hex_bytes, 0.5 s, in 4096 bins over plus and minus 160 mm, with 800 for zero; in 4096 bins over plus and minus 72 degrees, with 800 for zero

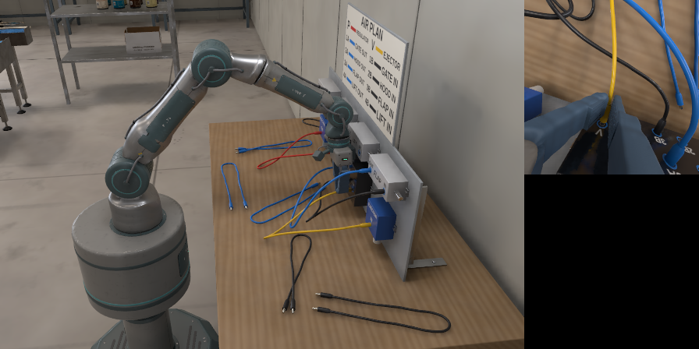R 232 771 1239, 10 99 -10, -12 11 99, 8. Base. Camera 1663, -1 50 87, 100 1 0

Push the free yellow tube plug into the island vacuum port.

85680580D7FF81A7FFD08800800800
